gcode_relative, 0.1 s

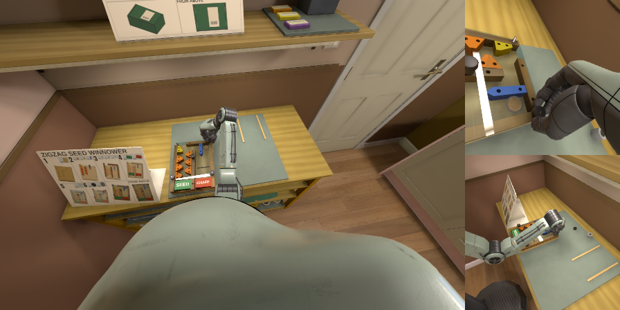R 678 -98 76, -1 0 -100, 83 56 -1, 16, tips 19 36 149, 31 72 150, 8 71 150, -13 49 76. Base. Head -20 57. Camera 96 -25 781, 52 -19 -84, -34 -94 0

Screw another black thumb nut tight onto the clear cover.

G91 G1 X0.0 Y-0.4 Z-0.2 A0.0 B0.0 C-3.2 S0.6
M100 (thumb) -0.2 -1.0 0.4
M100 (ring) 0.0 0.0 -1.3
